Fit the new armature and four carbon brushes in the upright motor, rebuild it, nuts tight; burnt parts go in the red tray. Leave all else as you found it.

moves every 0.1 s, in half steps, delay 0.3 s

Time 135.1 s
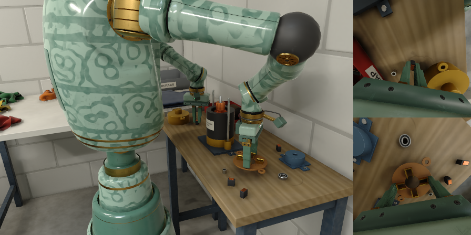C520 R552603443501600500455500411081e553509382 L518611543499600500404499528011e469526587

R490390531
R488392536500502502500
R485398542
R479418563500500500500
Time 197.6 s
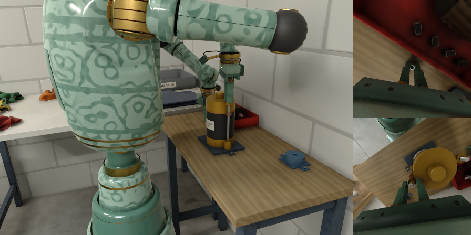C520 R541567476500600500485500599023e557509406 L531614549500600500561500421012e481519583

R500498500500382500500
R500498500498380500500
R500498498498382502500
R500498498500382502500
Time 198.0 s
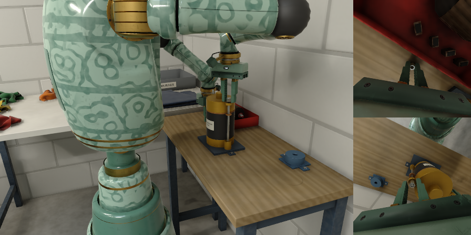C520 R541567476500600500414500550023e558501407 L531614549500600500561500421012e481519583

R500498500500382502500
R500496500500382502500
R498496500500382500500
R498498500500384500500
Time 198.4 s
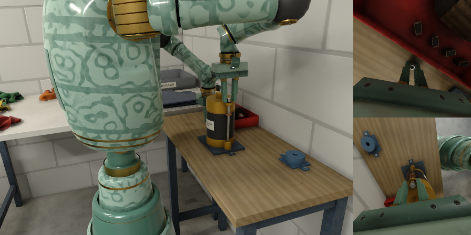C520 R541567476500600500407500464023e558493408 L531614549500600500561500421012e481519583

R500498500498396500500
R500498500498418502477
R500500500500458502500
R500500500500496500500
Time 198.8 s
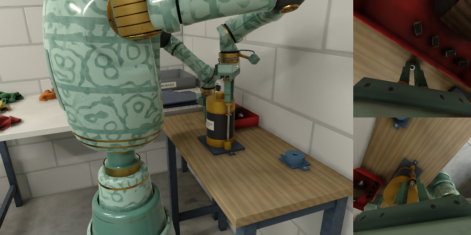C520 R540567476500600500468500405023e558487410 L531614549500600500561500421012e481519583

R500500500500534498500
R500500500500566498500
R500500500502594500500
R500500500502610500500
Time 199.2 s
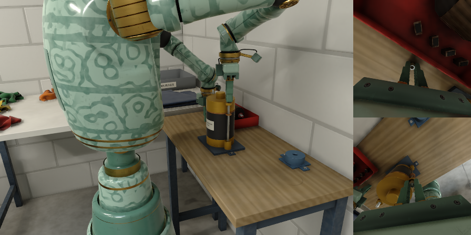C520 R540566476500600500490500401012e557485411 L531614549500600500561500421012e481519583

R500500502500616498500
R500500502500618498500
R500500502502618498500
R500500502502618498500
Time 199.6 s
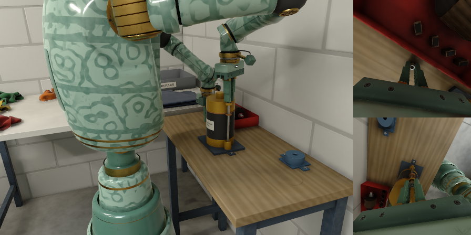C520 R540566476500600500426500432012e558489410 L531614549500600500561500421012e481519583

R500500502502618498500e499540492
R500502502502618498500
R500502504502618498500
R500502504502618496500
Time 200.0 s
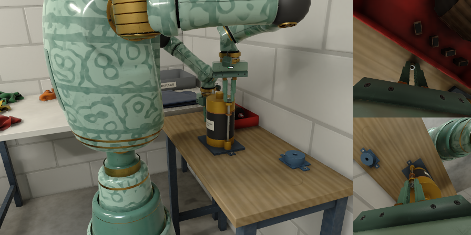C520 R540566476499600500401500515012e558495408 L531614549500600500561500421012e481519583

R500502502500618496500
R500502502500618498500
R500502502502618498500
R500502502502618498500
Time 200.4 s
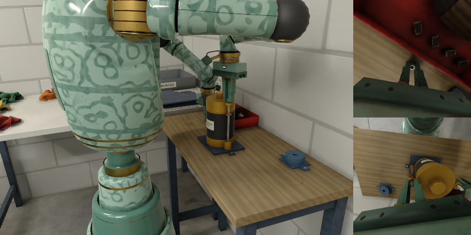C520 R540566476500600500449500586012e558503406 L531614549500600500561500421012e481519583

R500502502500618498500
R500502502500616498500
R500502500500602498500
R500502500500580500500
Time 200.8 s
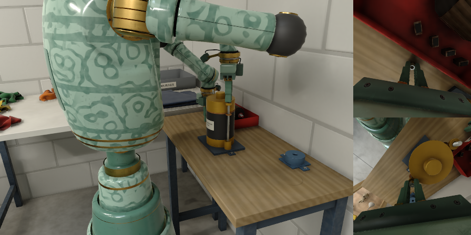C520 R540566476500600500535500594012e557510405 L531614549500600500561500421012e481519583

R498502500500546500500
R498502500500516500500
hold
hold
